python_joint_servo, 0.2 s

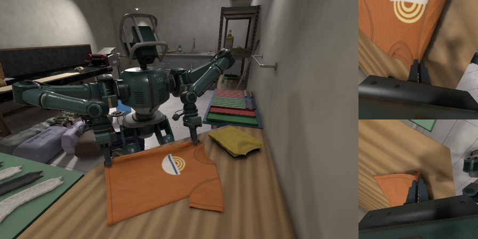R joints 123 66 -124 129 -101 71 -24, 413 -270 854, 33 -3 -94, -94 5 -33, 4. L joints 126 30 -128 122 -93 57 -4, 432 113 851, 34 -1 -94, -94 5 -34, 4. Torso joints 261. Base. Camera 1012 -235 1300, -81 38 -44, 42 91 -1
right.servo_j([2.143, 1.159, -2.161, 2.259, -1.755, 1.246, -0.416])
right.gripper.move(0.004)
left.servo_j([2.200, 0.515, -2.226, 2.128, -1.627, 0.997, -0.073])
left.gripper.move(0.004)
torso.move(0.261)
base.move(0.000, 0.000, 0.000)

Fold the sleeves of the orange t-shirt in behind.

right.servo_j([2.117, 1.217, -2.173, 2.348, -1.858, 1.243, -0.355])
right.gripper.move(0.002)
left.servo_j([2.175, 0.527, -2.224, 2.218, -1.762, 1.017, 0.062])
left.gripper.move(0.001)
